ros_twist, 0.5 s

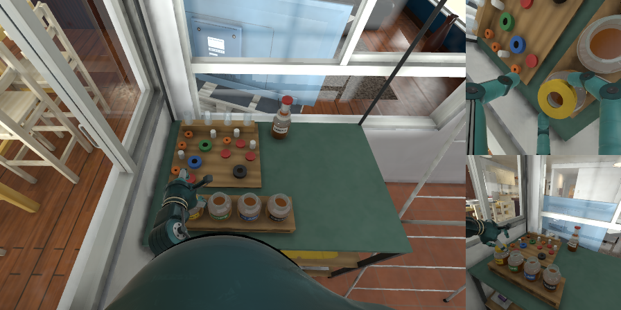R 430 90 168, 53 -5 -85, -84 8 -53, 77, tips 0 -46 153, 41 24 152, -40 23 152. Base. Head -8 55. Camera 102 -10 819, 57 -8 -82, -14 -99 0

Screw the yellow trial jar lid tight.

twist: {linear: {x: 0.000, y: 0.000, z: -0.002}, angular: {x: 0.00, y: 0.00, z: 0.00}}
gripper: {position: 0.055}
thumb: {thumb_x: 0.000, thumb_y: 0.018, thumb_z: -0.002}
index: {index_x: -0.018, index_y: -0.010, index_z: -0.001}
middle: {middle_x: 0.018, middle_y: -0.009, middle_z: -0.002}
cmd_vel: {linear: {x: 0.000, y: 0.000}, angular: {z: 0.000}}
head: {pan: 0.00, tilt: 0.00}
